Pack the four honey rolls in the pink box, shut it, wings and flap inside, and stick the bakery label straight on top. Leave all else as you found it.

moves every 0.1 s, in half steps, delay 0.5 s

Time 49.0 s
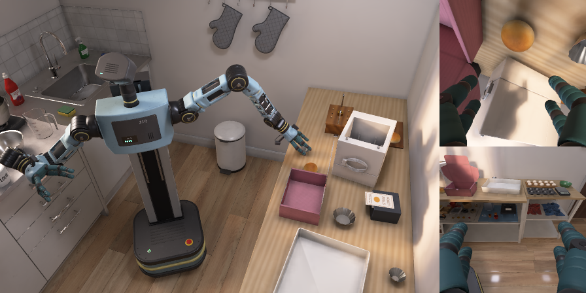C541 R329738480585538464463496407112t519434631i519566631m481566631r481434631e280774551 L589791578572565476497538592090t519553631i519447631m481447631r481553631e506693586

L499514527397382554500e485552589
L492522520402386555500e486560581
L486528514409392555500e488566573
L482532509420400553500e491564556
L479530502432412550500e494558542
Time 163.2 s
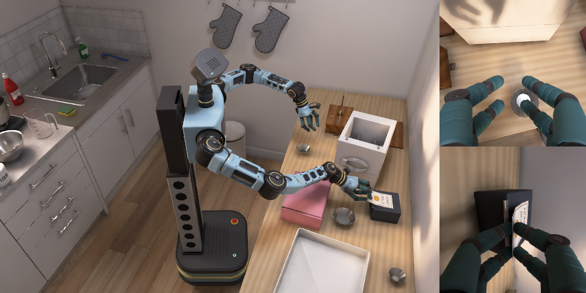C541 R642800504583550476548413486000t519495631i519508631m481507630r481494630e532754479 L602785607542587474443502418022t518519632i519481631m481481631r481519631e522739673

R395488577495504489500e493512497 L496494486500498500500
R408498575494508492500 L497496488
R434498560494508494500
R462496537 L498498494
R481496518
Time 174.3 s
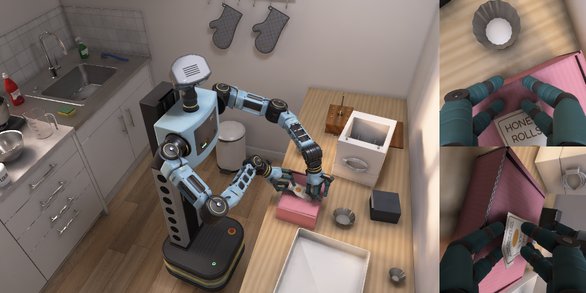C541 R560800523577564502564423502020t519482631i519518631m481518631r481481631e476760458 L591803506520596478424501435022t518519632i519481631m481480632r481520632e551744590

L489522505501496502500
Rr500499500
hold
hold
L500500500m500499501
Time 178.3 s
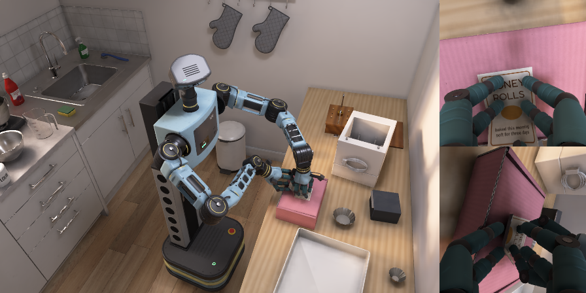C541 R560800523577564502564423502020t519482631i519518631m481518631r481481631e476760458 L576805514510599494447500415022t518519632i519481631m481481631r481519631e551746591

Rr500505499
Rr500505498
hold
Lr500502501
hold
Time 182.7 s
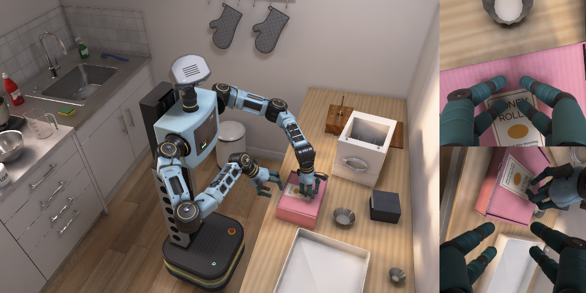C541 R538776495562579502579438502044t519470631i519530631m481531631r481470631e454741437 L582804511519597487440501420016t518516631i519484631m481484630r481515630e552745592

L420490539486518483500r500499500
L420494539486518483500e504504572
L427498534488516486500e501502564
L446508524492512491500
L467518515
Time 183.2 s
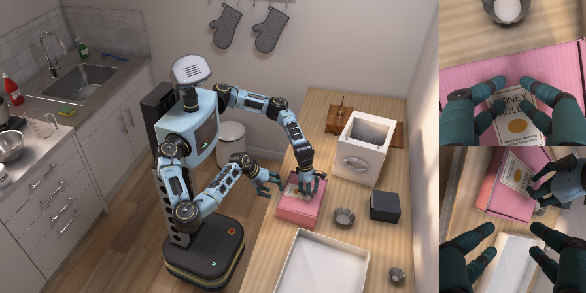C541 R538776495562579501579438502044t519470631i519530631m481531631r481470631e454741437 L578801513522596483437500422016t518516631i519484631m481483631r481517631e553744598

L483526507
L492528503
L497522502
hold
hold
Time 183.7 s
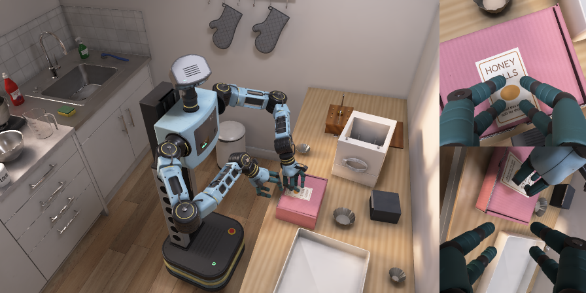C541 R538776495562579501579438502044t519470631i519530631m481531631r481470631e454741437 L566801518529592474430501428016t518516631i519484631m481483631r481517631e553746610

L499506503
L499486503m500501500
L499460503t500506500i500493500m500494500r500507500
L502432506t500514500i500486500m500484500r500517500
L503412512i500487500m500486500r500514500e509458513
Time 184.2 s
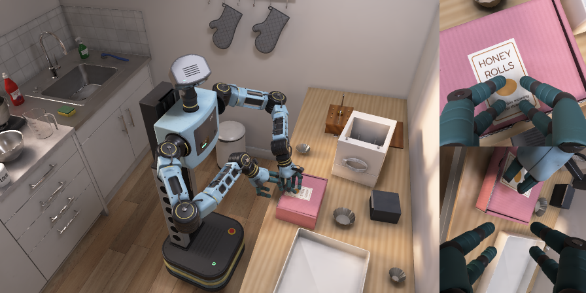C541 R538776495562579501579438502044t519470631i519530631m481531631r481470631e454741437 L565804518529592473430501429016t518516631i519484631m481483631r481516631e553747610

L508396523m500491500r500509500
L513386534m500497500
L514390536
L512408533
L507440522500500500500
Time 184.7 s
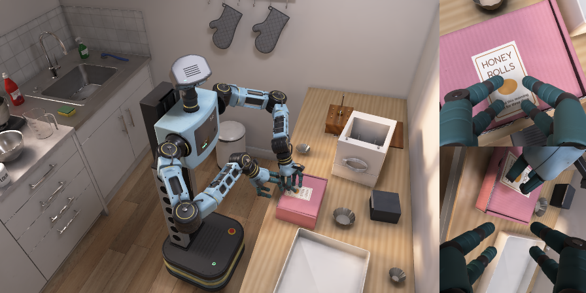C541 R538776495562579501579438502044t519470631i519530631m481531631r481470631e454741437 L565798519528592473430501429033t518525631i519476631m481475631r481526631e554744611

hold
L501488504
hold
hold
hold
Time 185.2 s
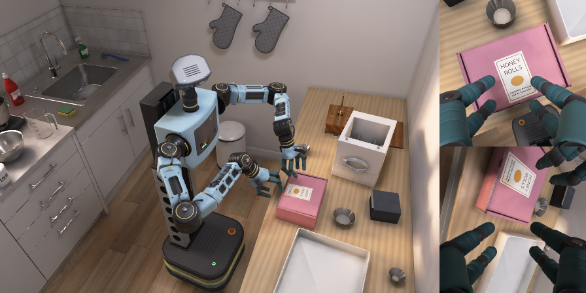C541 R538776495562579501579438502044t519470631i519530631m481531631r481470631e454741437 L567776525529592473430501429044t518530631i519470631m481470631r481531631e554736616

hold
hold
R497498502 L499500503
hold
hold
hold
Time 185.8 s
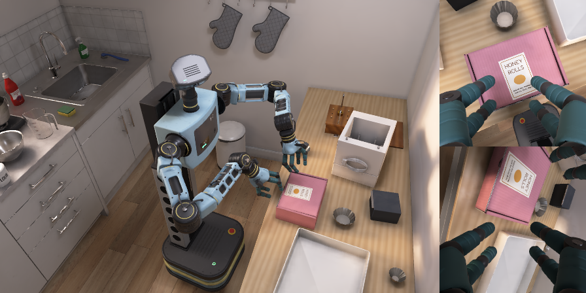C541 R538776495562579501579438502044t519470631i519530631m481531631r481470631e454741437 L568775526529592473430501429044t518530631i519470631m481470631r481531631e554735616

hold
hold
hold
hold
hold
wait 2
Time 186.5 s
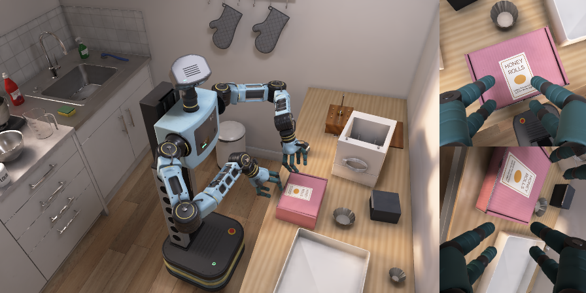C541 R538776495562579501579438502044t519470631i519530631m481531631r481470631e454741437 L568775526529592473430501429044t518530631i519470631m481470631r481531631e554735616

hold
hold
hold
hold
hold
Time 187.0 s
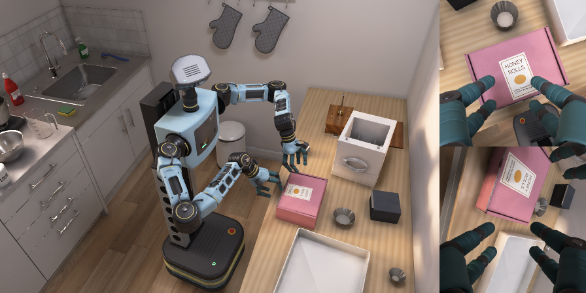C541 R538776495562579501579438502044t519470631i519530631m481531631r481470631e454741437 L568775526529592473430501429044t518530631i519470631m481470631r481531631e554735616

done
